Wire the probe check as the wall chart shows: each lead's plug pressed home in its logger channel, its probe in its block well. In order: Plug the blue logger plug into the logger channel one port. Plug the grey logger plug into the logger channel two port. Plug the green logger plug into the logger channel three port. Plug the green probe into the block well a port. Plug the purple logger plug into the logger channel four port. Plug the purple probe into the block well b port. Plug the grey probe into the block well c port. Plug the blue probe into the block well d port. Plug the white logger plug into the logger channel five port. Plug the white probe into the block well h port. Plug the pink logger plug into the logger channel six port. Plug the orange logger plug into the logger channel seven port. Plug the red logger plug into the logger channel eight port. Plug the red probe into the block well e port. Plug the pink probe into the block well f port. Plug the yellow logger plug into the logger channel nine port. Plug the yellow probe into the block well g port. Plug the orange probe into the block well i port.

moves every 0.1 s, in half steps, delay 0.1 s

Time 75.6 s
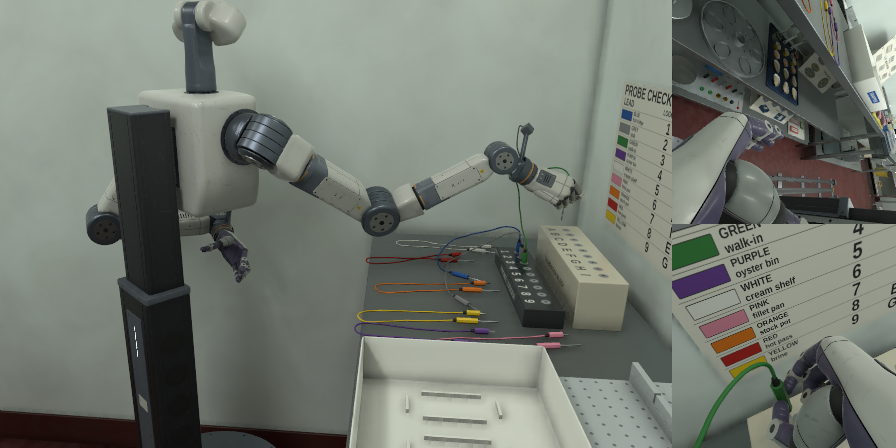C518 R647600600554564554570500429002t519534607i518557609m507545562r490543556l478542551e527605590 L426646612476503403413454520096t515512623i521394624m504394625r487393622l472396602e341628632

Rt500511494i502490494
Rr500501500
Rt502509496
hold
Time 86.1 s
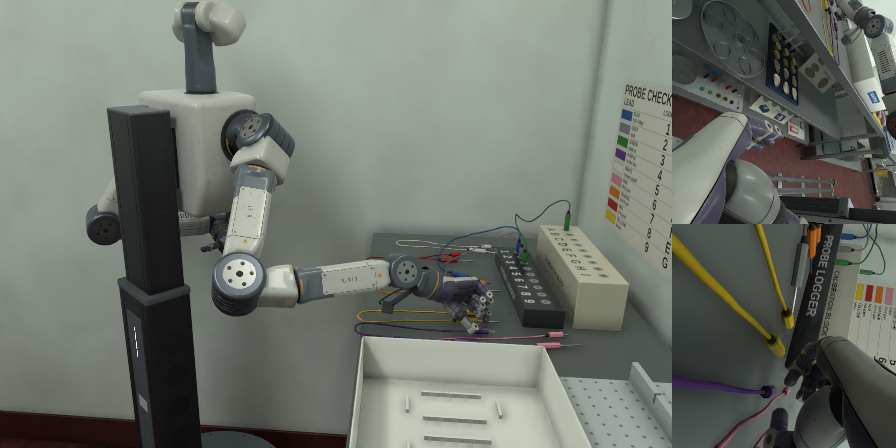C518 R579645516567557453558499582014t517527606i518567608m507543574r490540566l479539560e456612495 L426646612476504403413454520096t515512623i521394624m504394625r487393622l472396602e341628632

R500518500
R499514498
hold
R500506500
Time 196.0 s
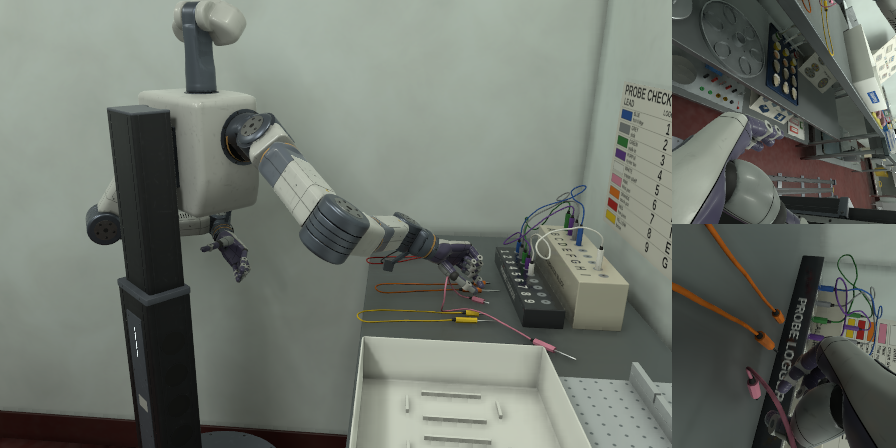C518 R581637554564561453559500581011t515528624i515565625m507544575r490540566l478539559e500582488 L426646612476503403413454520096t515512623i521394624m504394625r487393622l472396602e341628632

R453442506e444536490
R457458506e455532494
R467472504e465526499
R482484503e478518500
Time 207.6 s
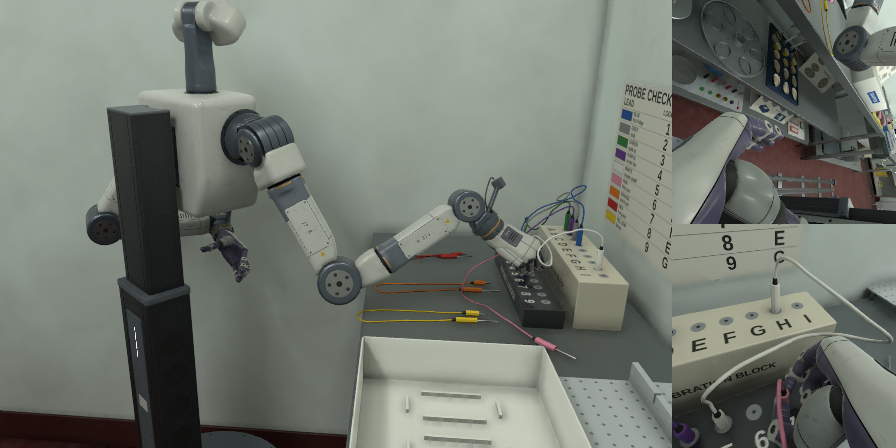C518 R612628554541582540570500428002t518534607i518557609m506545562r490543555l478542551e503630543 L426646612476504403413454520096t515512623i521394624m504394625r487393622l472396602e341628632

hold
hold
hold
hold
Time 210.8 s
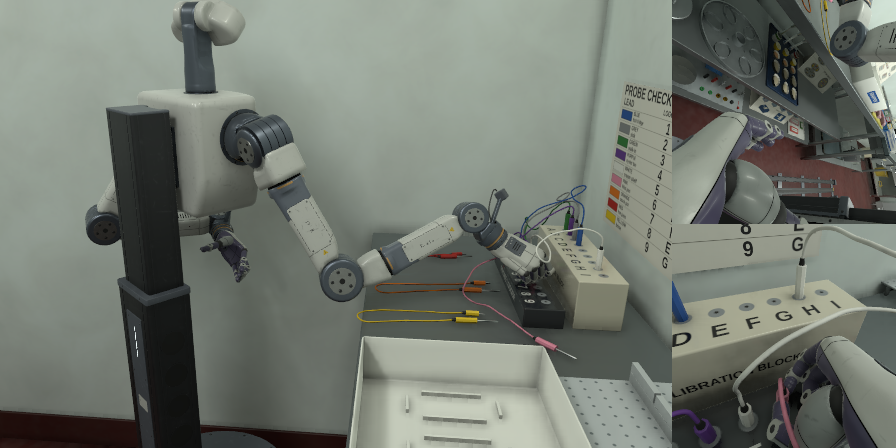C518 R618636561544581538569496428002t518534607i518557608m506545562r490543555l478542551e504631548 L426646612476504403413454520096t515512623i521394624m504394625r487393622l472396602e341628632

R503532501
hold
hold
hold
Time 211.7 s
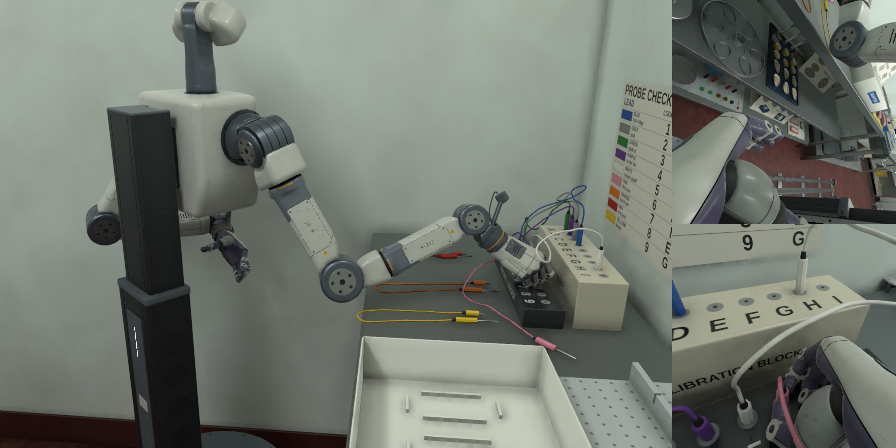C518 R618637561543582538569497428003t519534606i519558607m506543569r490541560l479540555e504631548 L426646612476504403413454520096t515512623i521394624m504394625r487393622l472396602e341628632

Rm500499503l500500502
Rt500498500i500502501m500500502r500500502
Rm500500502l500500502
Rt500501499
R497494499t500501500
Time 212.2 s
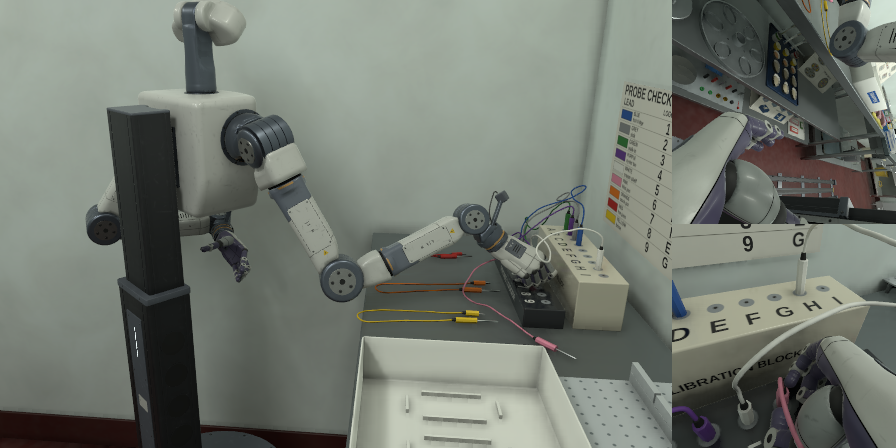C518 R618637561543582538569497428012t517528607i518566608m506543574r490540566l478540558e504631548 L426646612476504403413454520096t515512623i521394624m504394625r487393622l472396602e341628632

R494486496l501499501
R490472491500498500500
R484460487497494499500
R480450486492486501500
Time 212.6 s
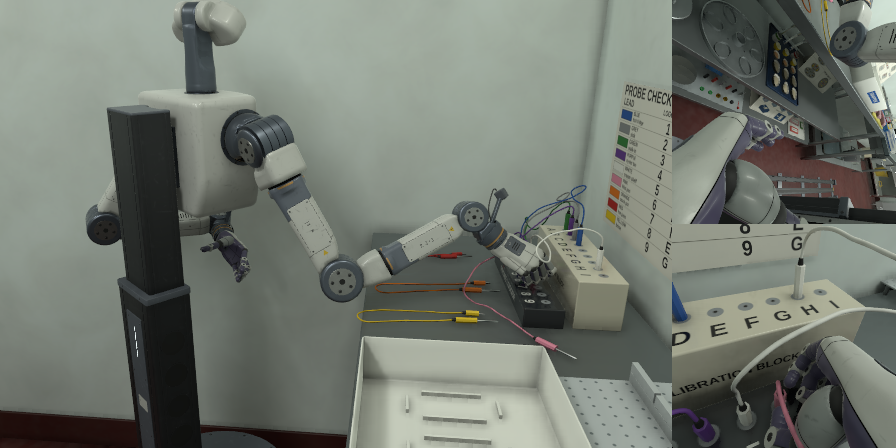C518 R617635561543582538569497428011t517528607i518566608m506543575r490540566l479539560e504631547 L426646612476503403413454520096t515512623i521394624m504394625r487393622l472396602e341628632

R476448492486476501500
R478450500479464502500
R482458509473452502500
R484468515467446504500
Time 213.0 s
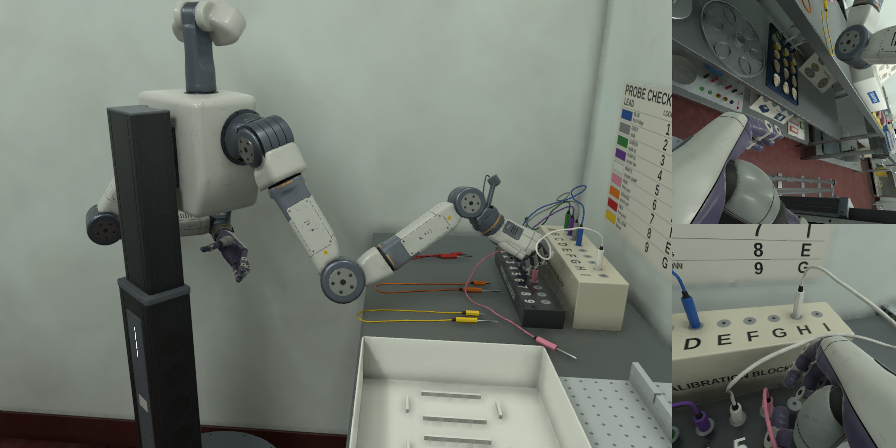C518 R613625559537585537579492439011t517529607i518566608m506543575r490540566l479539560e505629541 L426646612476503403413454520096t515512623i521394624m504394625r487393622l472396602e341628632

R484474519467442502500e516462431
R484478519466442500500
R484480519467442498500
R482482520468442495500
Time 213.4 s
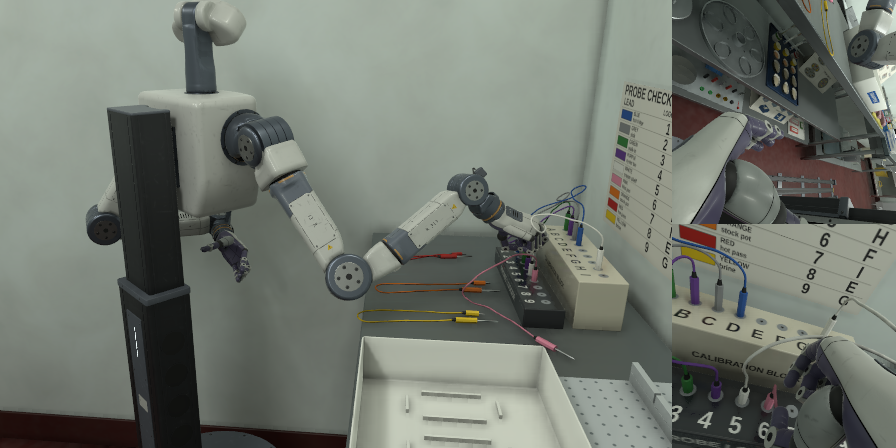C518 R609620562524593528595483474011t517529607i518566608m506543575r490540566l479539560e508622528 L426646612476503403413454520096t515512623i521394624m504394625r487393622l472396602e341628632

R482486520469442493500
R482490520468442491500
R482492520468442489500
R480494521470442488500
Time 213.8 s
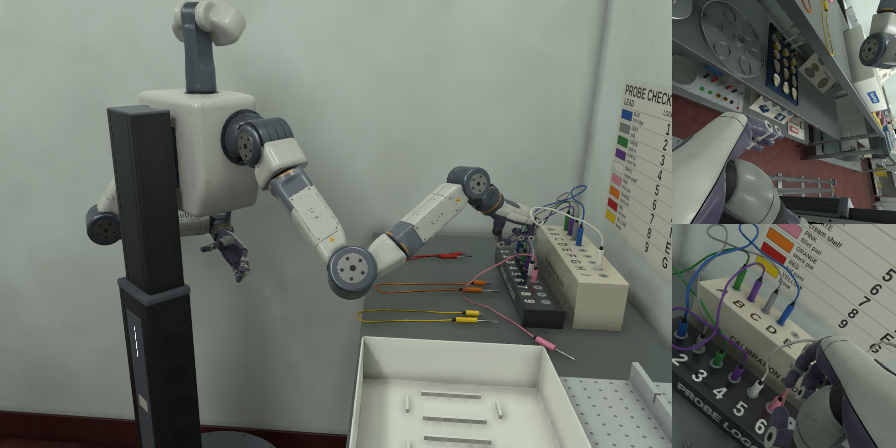C518 R606617565520597516596478516011t517529607i518566608m506543575r490540566l479539560e509616519 L426646612476503403413454520096t515512623i521394624m504394625r487393622l472396602e341628632

R480496521471442486500
R478498520472442483500
R478500520471442481500
R477502518473442480500
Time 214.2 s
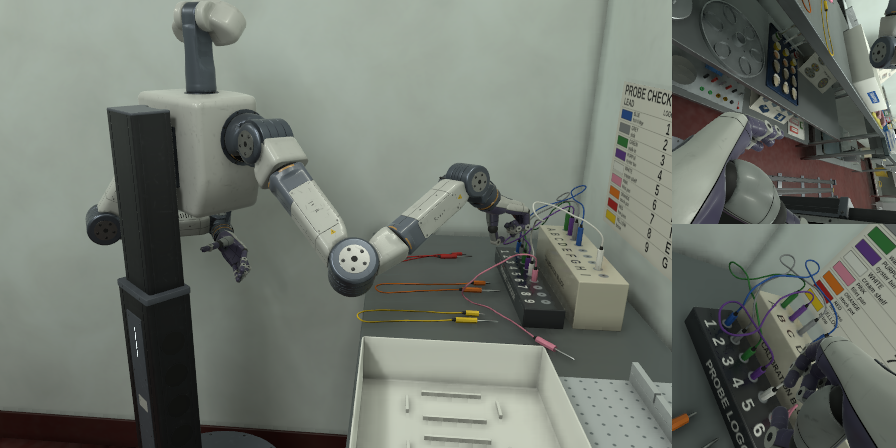C518 R602616569526597504580477556011t517529607i518566608m506543575r490540566l479539560e509610511 L426646612476503403413454520096t515512623i521394624m504394625r487393622l472396602e341628632

R477506518474442478500
R475510518477442475500
R475514518478444472500
R477518518478444472500
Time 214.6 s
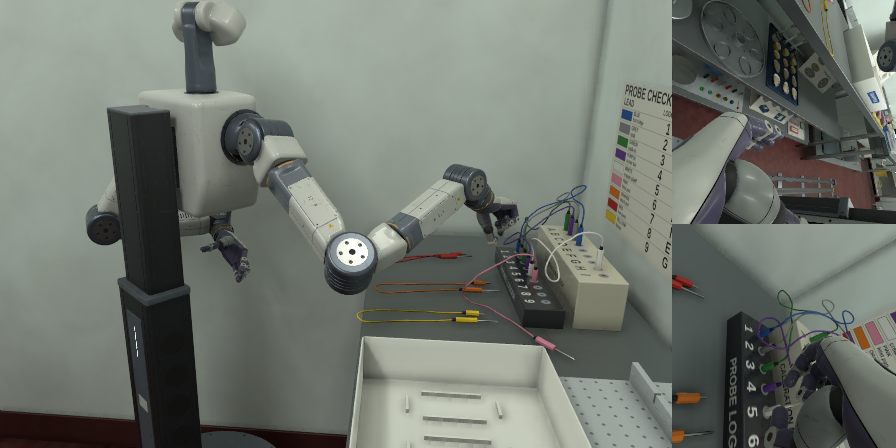C518 R598617572539592500549479585011t517529607i518566608m506543575r490540566l479539560e507606506 L426646612476503403413454520096t515512623i521394624m504394625r487393622l472396602e341628632

R477524518479444469500
R476530516481446467500
R474538517482446466500
R474546515484448465500
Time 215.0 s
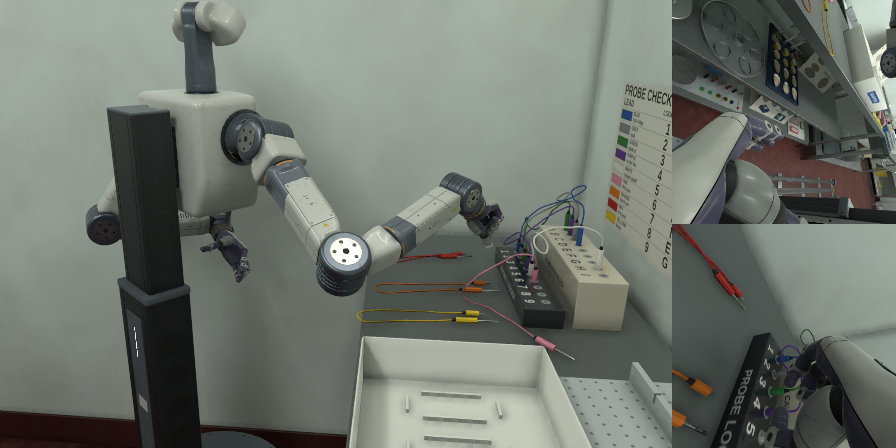C518 R594621576556582505512486598011t517529607i518566608m506543575r490540566l479539560e504605503 L426646612476504403413454520096t515512623i521394624m504394625r487393622l472396602e341628632

R477554513487450466500
R481558512490458469500
R487554510492468475500
R491546506494478485500
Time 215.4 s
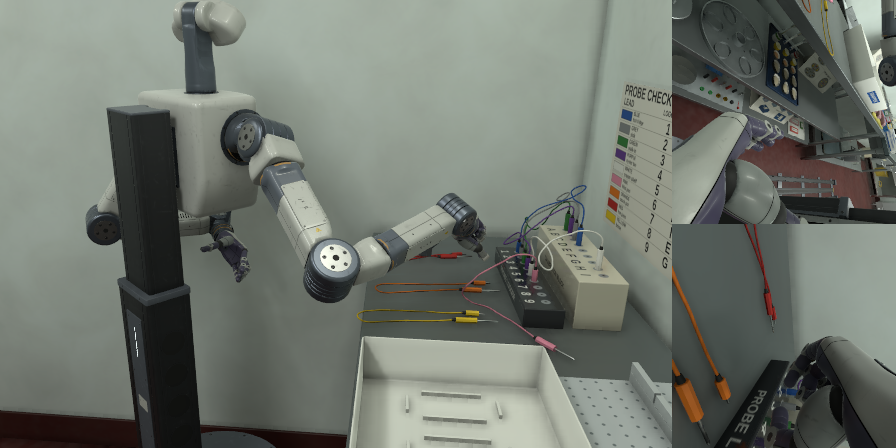C518 R590630579570569519478496597011t517529607i518566608m506543575r490540566l479539560e498608502 L426646612476504403413454520096t515512623i521394624m504394625r487393622l472396602e341628632

R497536503497488493500
R499522503
R498512501
hold
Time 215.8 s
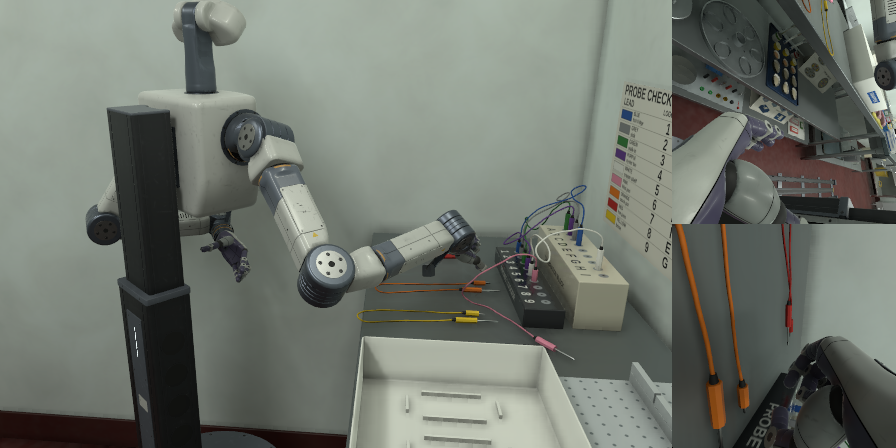C518 R589637580572565524468500595011t517529607i518566608m506543575r490540566l479539560e496611503 L426646612476504403413454520096t515512623i521394624m504394625r487393622l472396602e341628632

hold
hold
hold
hold
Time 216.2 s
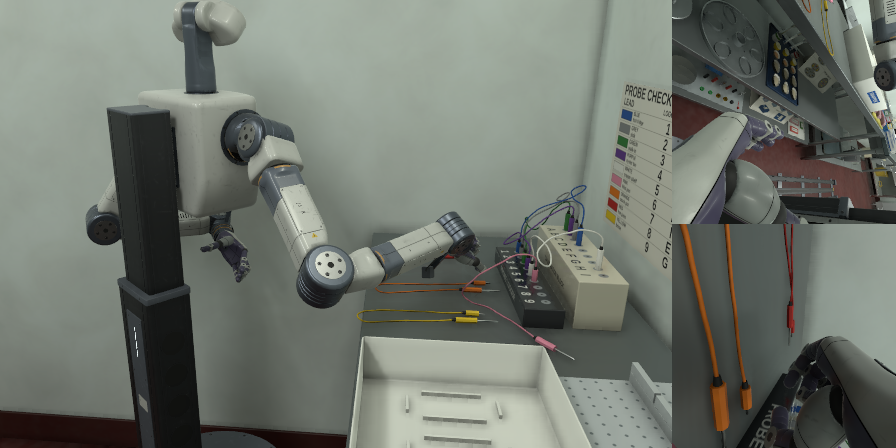C518 R589637580572565524468500595011t517529607i518566608m506543575r490540566l479539560e496611503 L426646612476504403413454520096t515512623i521394624m504394625r487393622l472396602e341628632

hold
hold
R511512500499500498500
R520526503499498498500
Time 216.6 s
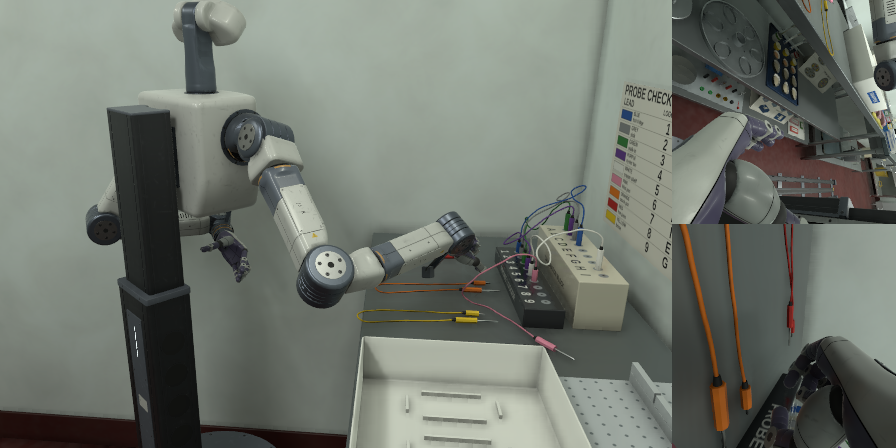C518 R589637580572565524468500595011t517529607i518566608m506543575r490540566l479539560e496611503 L426646612476504403413454520096t515512623i521394624m504394625r487393622l472396602e341628632

R527534502
R527534502
R517532500
R506532500
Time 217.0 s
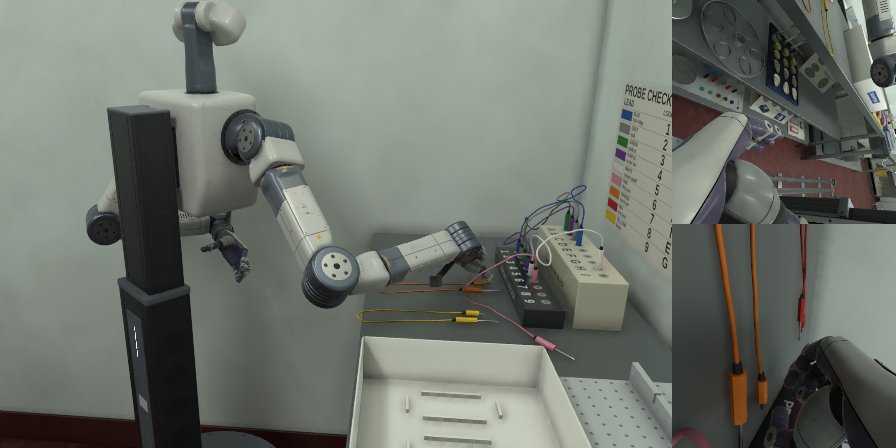C518 R594644580572564525467501594011t517529607i518566608m506543575r490540566l479539560e498613506 L426646612476504403413454520096t515512623i521394624m504394625r487393622l472396602e341628632

R500528500
R498524501
R500518500
R500514500
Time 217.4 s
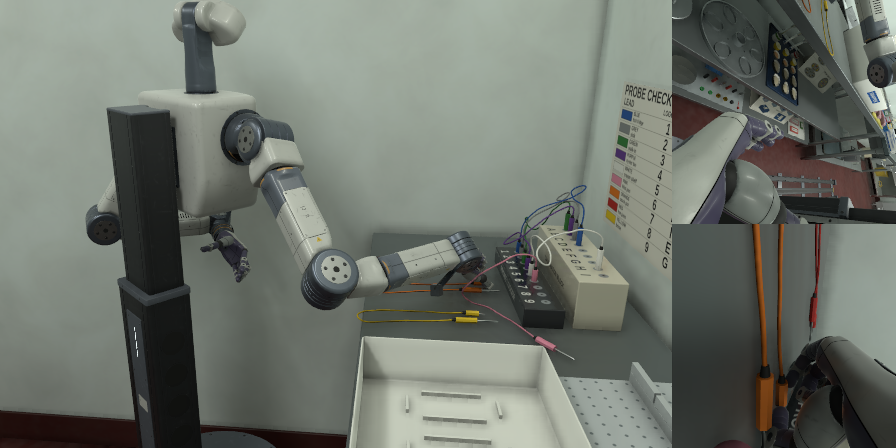C518 R594649580572564525467501594011t517529607i518566608m506543575r490540566l479539560e498615508 L426646612476504403413454520096t515512623i521394624m504394625r487393622l472396602e341628632

hold
hold
hold
R500504500t500504500i500495500
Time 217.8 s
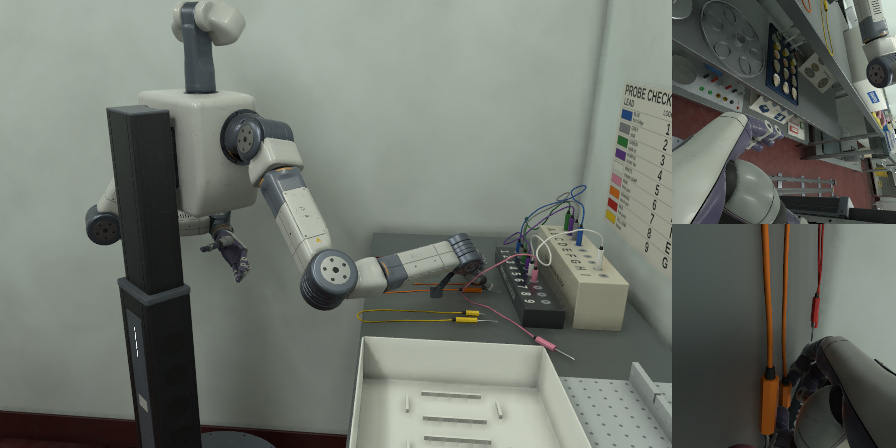C518 R594649580573564525467500594011t517529606i518566608m506543575r490540566l479539560e498616509 L426646612476504403413454520096t515512623i521394624m504394625r487393622l472396602e341628632

R500500500
Rt501504500
Ri501495500
Rt501502500i501495500
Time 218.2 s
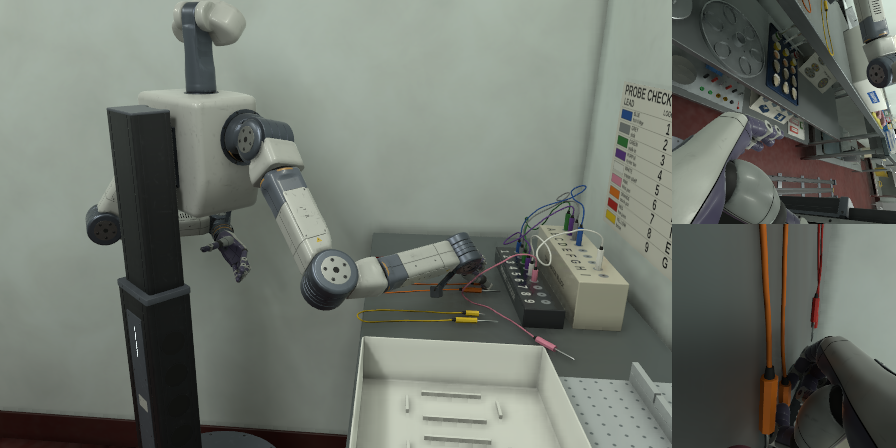C518 R594649580573564525467501594005t517532606i518562608m506543575r490540566l479539560e498616509 L426646612476503403413454520096t515512623i521394624m504394625r487393622l472396602e341628632

Rt500502500i500495500
Rt500499500i500499500
Rt501506496i501493496m500500498r500500498l500500499
Rt502514492i503487491m500500497r500500497l500500497
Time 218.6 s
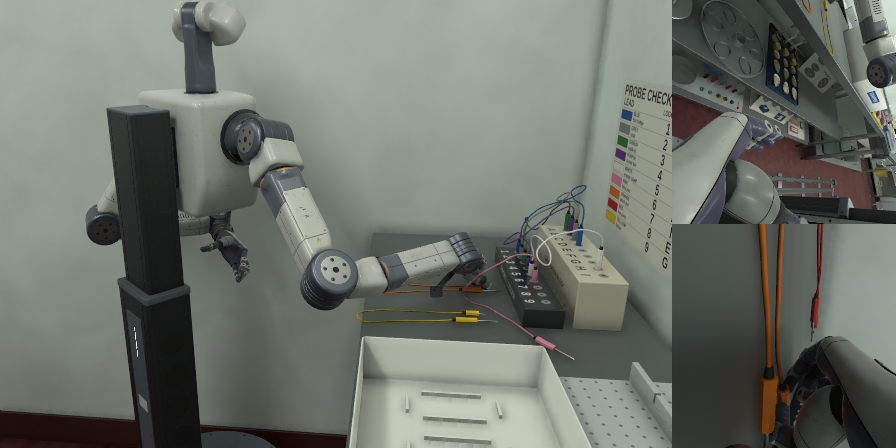C518 R594649580573564525467501594003t517533607i518558608m506543574r490540566l479539560e498615509 L426646612476504403413454520096t515512623i521394624m504394625r487393622l472396602e341628632

Rt502517490i503485490m500500497
R500500500t501512494i502489494m500500497r500500497l501501497
Rt501509495i501492495m500500497r500500497l501501497
Rt501507496i501493496m500500497
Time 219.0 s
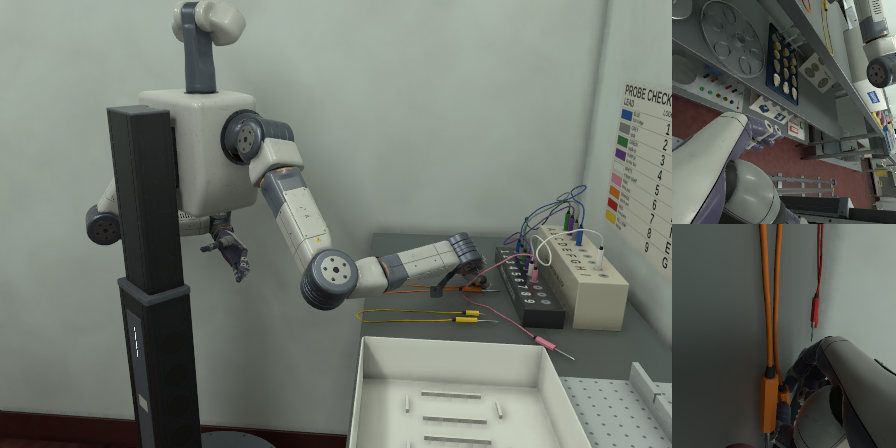C518 R594649580572564525467501594002t517534606i518558607m506543571r490540563l479540556e498615509 L426646612476504403413454520096t515512623i521394624m504394625r487393622l472396602e341628632

R500498500m500500497r500500497l500500498
R500492500m500500497l500500498
R500480500m500500497r500501497l500500498
R498464501502500499500
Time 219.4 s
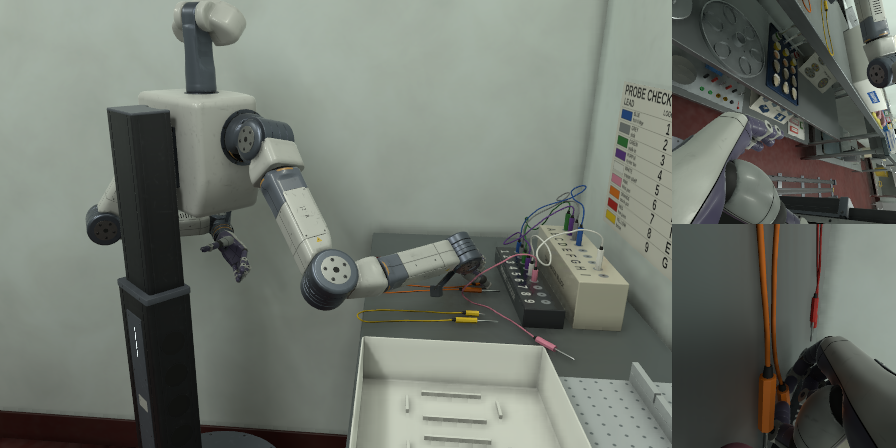C518 R594648580572564525467500594002t518534606i518558607m507543567r490540560l479540553e498615508 L426646612476504403413454520096t515512623i521394624m504394625r487393622l472396602e341628632

R497450497505506502500m500500497r500501498l500501498
R499438492511514506500
R503432486520524512500
R507432480528534517500m500501499r500501499l500501499
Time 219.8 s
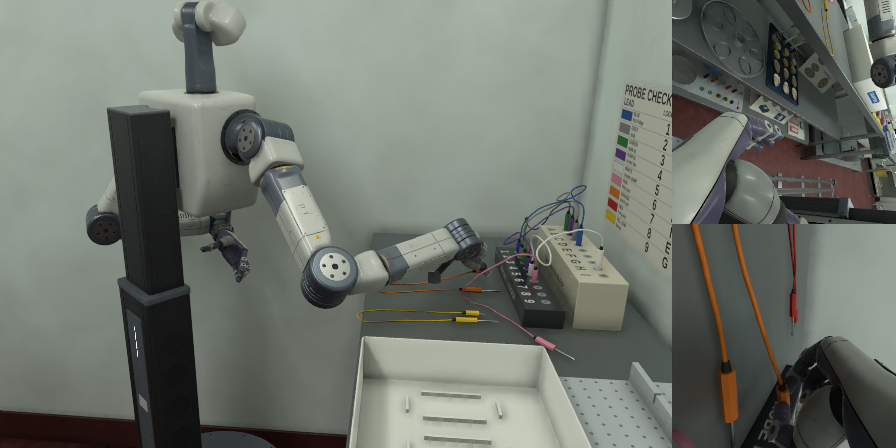C518 R594638579572565524473495596002t518534606i518558607m507543564r490541557l478541551e498613506 L426646612476503403413454520096t515512623i521394624m504394625r487393622l472396602e341628632

R510438477534542521500
R513444473537546522500
R515452473537548522500m500501500r499502499
R515460473538548521500
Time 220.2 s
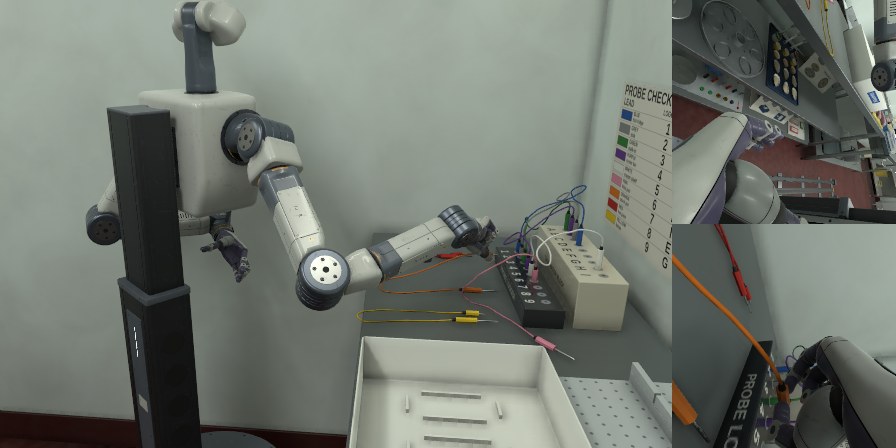C518 R596627575569570519502472596002t518534606i518558607m507544563r490542556l478542551e495614505 L426646612476504403413454520096t515512623i521394624m504394625r487393622l472396602e341628632

R515466473538548521500
R516474470539550523500e479538534
R516478470539550523500e483544545
R517484472539550523500e486550557
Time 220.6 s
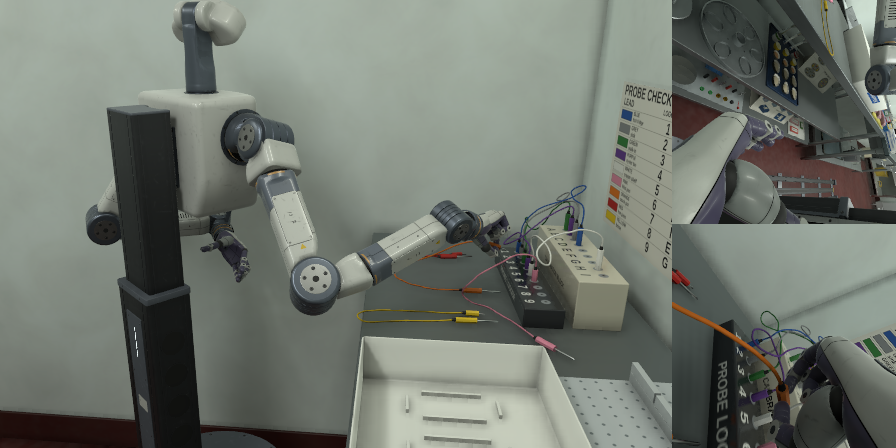C518 R598621569563576516537452580003t518534606i518558607m507545563r490543556l478542550e491619508 L426646612476504403413454520096t515512623i521394624m504394625r487393622l472396602e341628632

R515486473537550522500t501510494i502491495e492548563
R514490471537548522500t501509495i502492496e498546572
R516490470539548523500t501511494i502490495e502542577
R516492470539550523500t501510494i501491495
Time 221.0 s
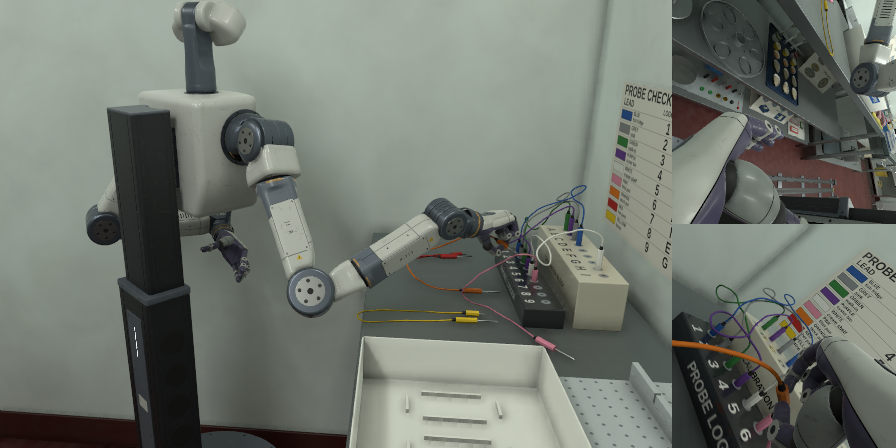C518 R601619563556581517566444550003t518534606i519558607m507545563r490543556l478542550e489628519 L426646612476504403413454520096t515512623i521394624m504394625r487393622l472396602e341628632

R516494470537550524500t501511494i501490495
R516496470537550524500t502513492i502488493
R516496470537550524500t502515491i503486492
R516496470537550522500t502517489i503485490
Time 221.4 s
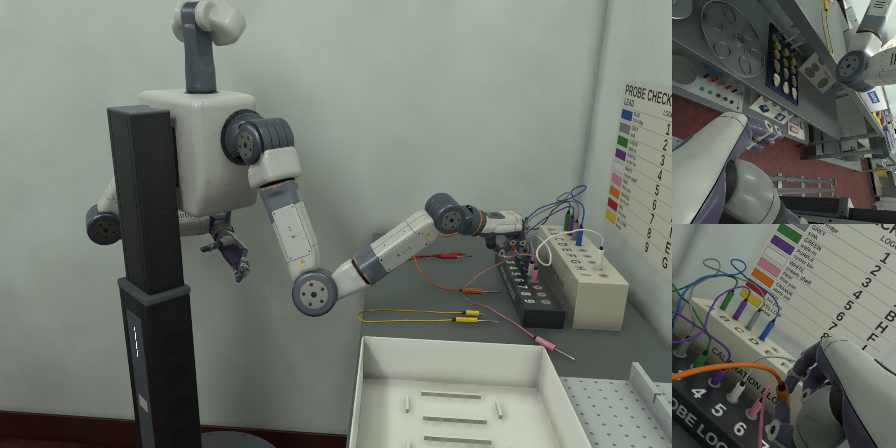C518 R604618558549585521585448511003t518534606i518558608m507545563r490543556l478542550e491634535 L426646612476504403413454520096t515512623i521394624m504394625r487393622l472396602e341628632

R515496468537550522500t502519488i504483489
R515496468539550523500
R514494469537548524500t503521487i504481488
R514494471537548524500
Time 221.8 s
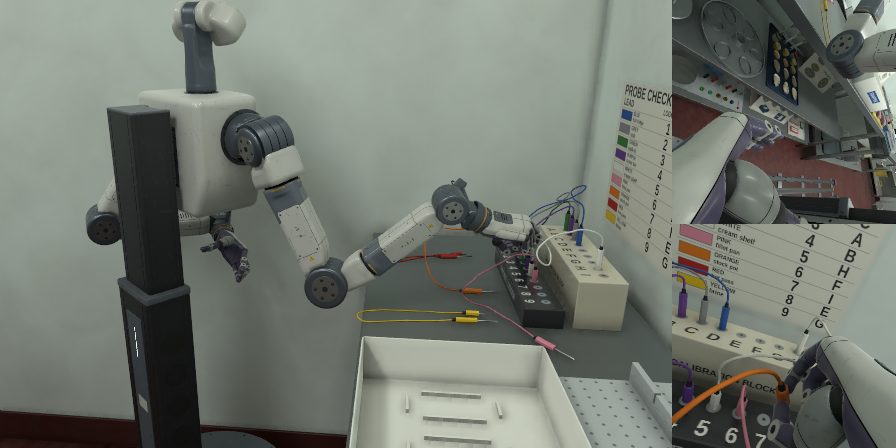C518 R607617552544585528589464470003t518534606i518558608m507545563r490543556l478542550e497635549 L426646612476504403413454520096t515512623i521394624m504394625r487393622l472396602e341628632

R514494471537548522500
R514498471534546521500
R514510475529540519500
R514526482523532515500i505480486
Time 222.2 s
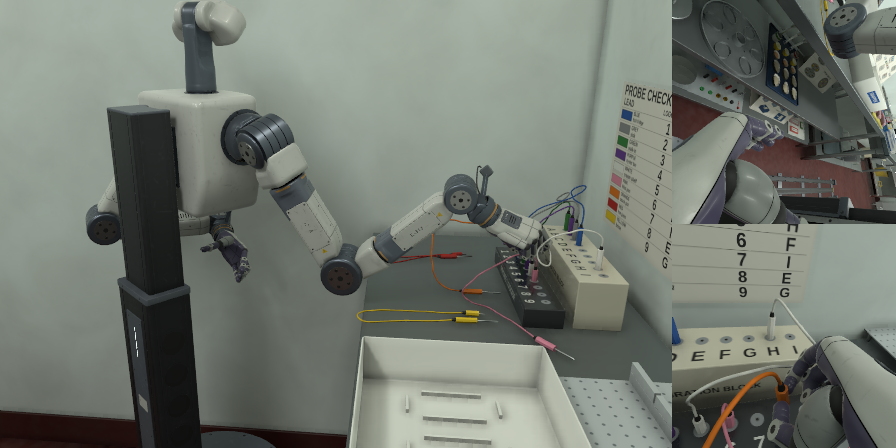C518 R609616547541584535578488439002t518534607i518557608m507545563r490543556l478542550e506631560 L426646612476503403413454520096t515512623i521394624m504394625r487393622l472396602e341628632

R512544491517522511500t502520488i504481488
R507554497t501516491i503485491m500500499r500501499
R504550500503504503500t501511494i502489494
R503538501
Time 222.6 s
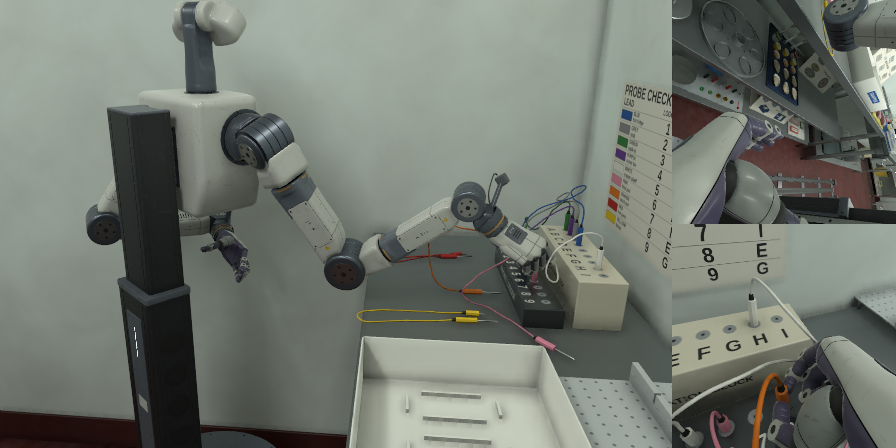C518 R611625545540583539570499429002t517534607i519557608m507545562r490543555l478542550e508630565 L426646612476503403413454520096t515512623i521394624m504394625r487393622l472396602e341628632

R503524501
hold
hold
hold
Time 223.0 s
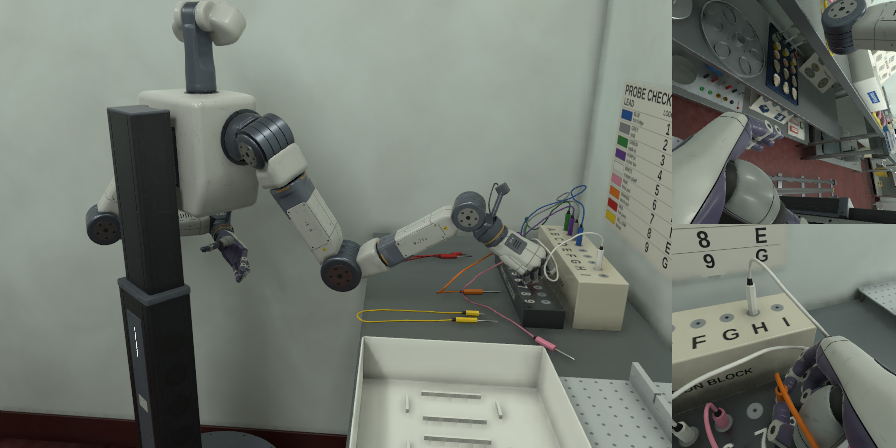C518 R612629545540583539570500428003t518534607i518557608m507545562r490544555l478542550e506631565 L426646612476504403413454520096t515512623i521394624m504394625r487393622l472396602e341628632

hold
hold
hold
hold
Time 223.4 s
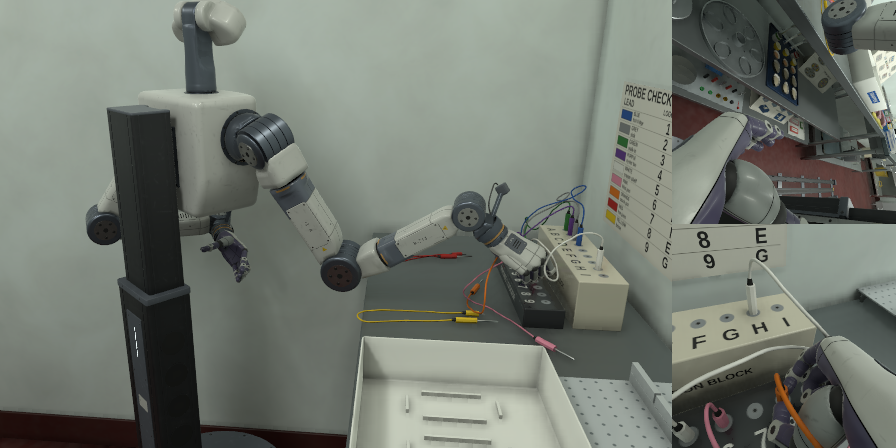C518 R612629545540583539570500428003t518534607i518557608m507545562r490544555l478542550e506631565 L426646612476504403413454520096t515512623i521394624m504394625r487393622l472396602e341628632

hold
hold
hold
hold
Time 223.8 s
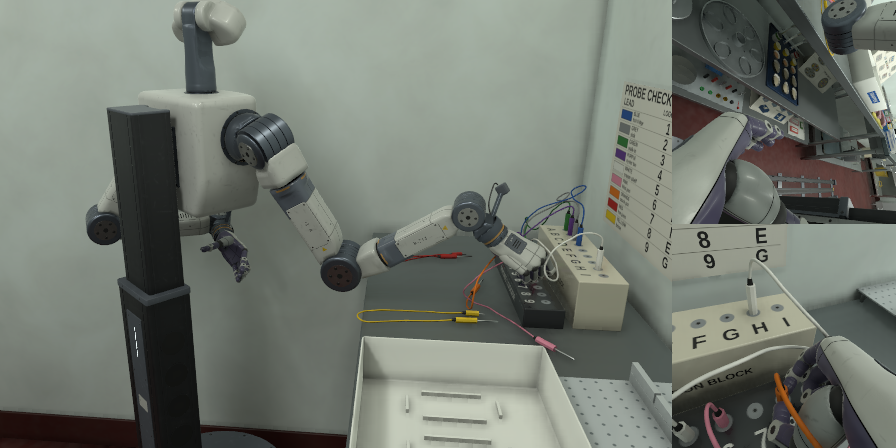C518 R612629545540583539570500428003t518534607i518557608m507545562r490544555l478542550e506631565 L426646612476504403413454520096t515512623i521394624m504394625r487393622l472396602e341628632

hold
hold
hold
hold
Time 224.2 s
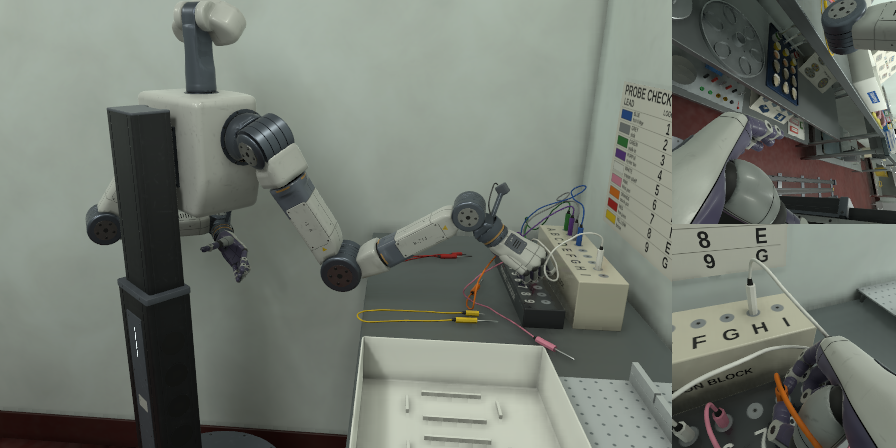C518 R612629545540583539570500428003t518534607i518557608m507545562r490544555l478542550e506631565 L426646612476504403413454520096t515512623i521394624m504394625r487393622l472396602e341628632

hold
hold
hold
R507502506499500498500
R512506515
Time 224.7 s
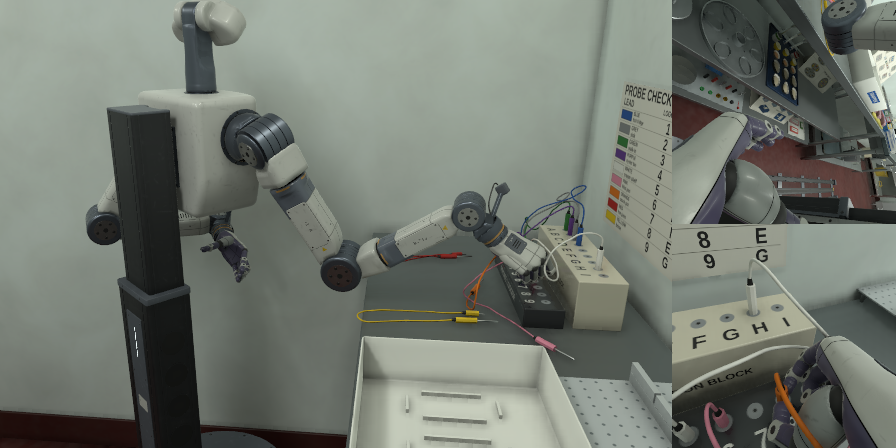C518 R612629545540583539570500428003t518534607i518557608m507545562r490544555l478542550e506631565 L426646612476504403413454520096t515512623i521394624m504394625r487393622l472396602e341628632

R521512526500500496500
R526516533500500494500
R524516529499502492500
R520512522
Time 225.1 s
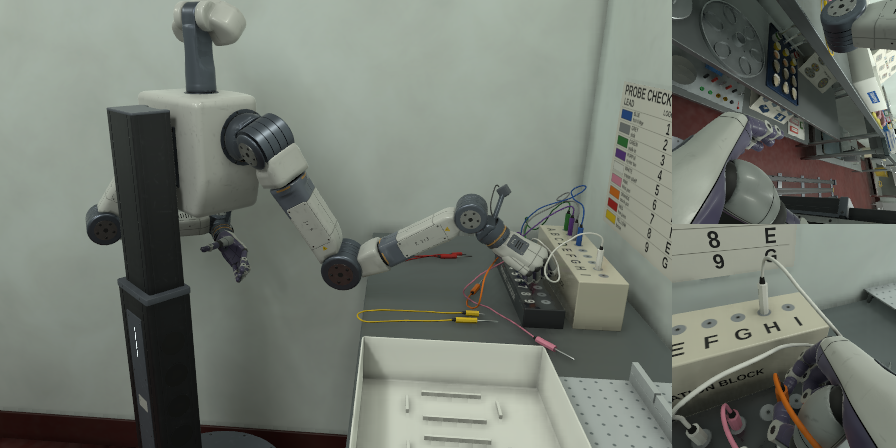C518 R615631550542582539570498428003t518534607i518557608m507545562r490544555l478542550e506631567 L426646612476504403413454520096t515512623i521394624m504394625r487393622l472396602e341628632

R511510511
R504510505
R500512500
R500512500
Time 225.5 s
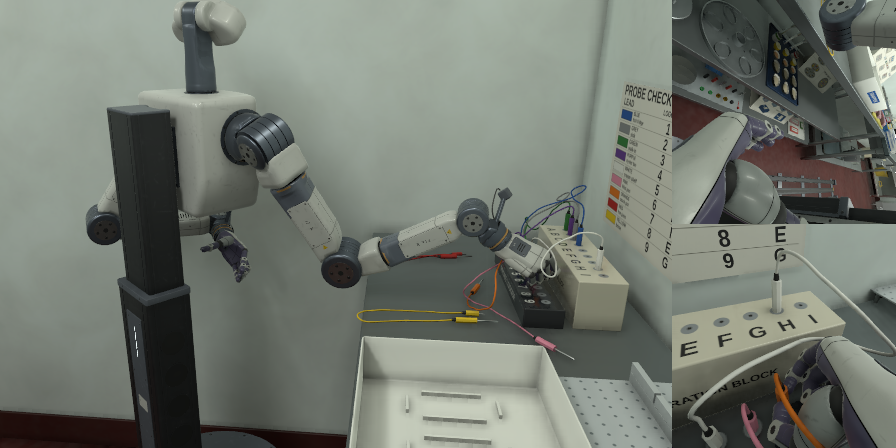C518 R618633553544581538569496428003t518534607i518557608m507545562r490544555l478542550e506630569 L426646612476504403413454520096t515512623i521394624m504394625r487393622l472396602e341628632

R499512498
R497512499
R497512497
R497512499
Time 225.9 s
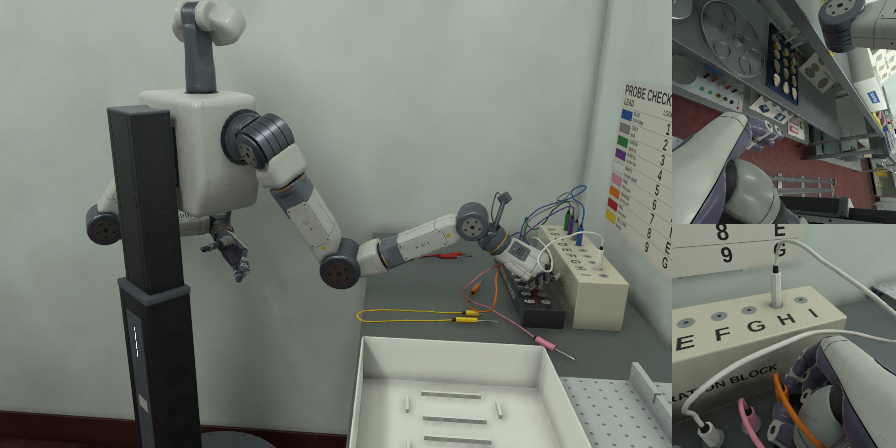C518 R618635552545581538569496428003t518534607i518557608m507545562r490544555l478542550e505631569 L426646612476504403413454520096t515512623i521394624m504394625r487393622l472396602e341628632

R497512499t501513493i502488493m500500501r500499500
Rt501515492i503487492
Rt501517491i502485491
R502506499t502518490i501483489
